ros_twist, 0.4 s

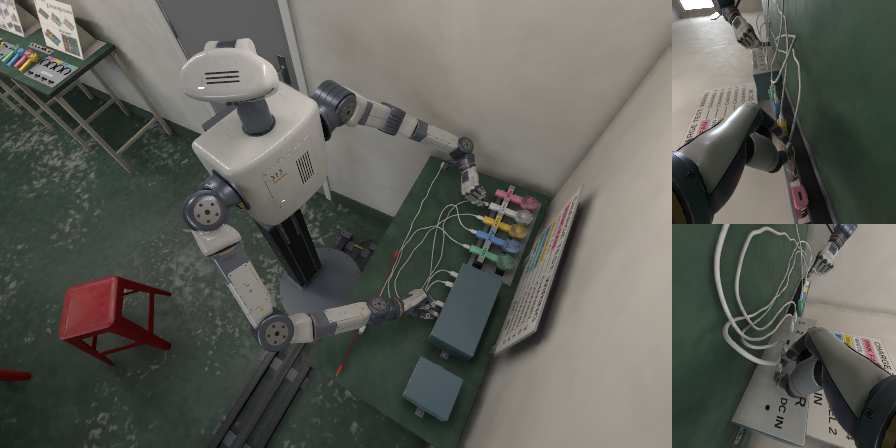R 566 80 53, 79 23 -57, -25 97 5, 4, tips 15 33 124, 16 59 125, 7 45 62, -10 43 56, -22 42 50. L 463 555 50, 84 11 -53, -19 98 -9, 1, tips 14 -35 124, 16 -56 125, 7 -45 63, -10 -43 56, -22 -42 51. Base. Camera 647 -280 1214, -41 30 -86, 73 68 -11

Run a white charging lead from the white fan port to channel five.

right_twist: {linear: {x: 0.009, y: 0.003, z: -0.001}, angular: {x: 0.04, y: 0.02, z: -0.04}}
right_gripper: {position: 0.000}
right_thumb: {thumb_x: 0.006, thumb_y: 0.048, thumb_z: -0.029}
right_index: {index_x: 0.010, index_y: -0.044, index_z: -0.032}
right_middle: {middle_x: 0.000, middle_y: 0.000, middle_z: 0.000}
right_ring: {ring_x: 0.000, ring_y: 0.000, ring_z: 0.000}
right_little: {little_x: 0.000, little_y: 0.000, little_z: 0.000}
left_twist: {linear: {x: 0.006, y: 0.000, z: 0.001}, angular: {x: -0.19, y: -0.03, z: 0.12}}
left_gripper: {position: 0.000}
left_thumb: {thumb_x: 0.001, thumb_y: -0.016, thumb_z: -0.011}
left_index: {index_x: 0.004, index_y: 0.013, index_z: -0.011}
left_middle: {middle_x: 0.000, middle_y: 0.000, middle_z: 0.000}
left_ring: {ring_x: 0.000, ring_y: 0.000, ring_z: 0.000}
left_little: {little_x: 0.000, little_y: 0.000, little_z: 0.000}
cmd_vel: {linear: {x: 0.000, y: 0.000}, angular: {z: 0.000}}
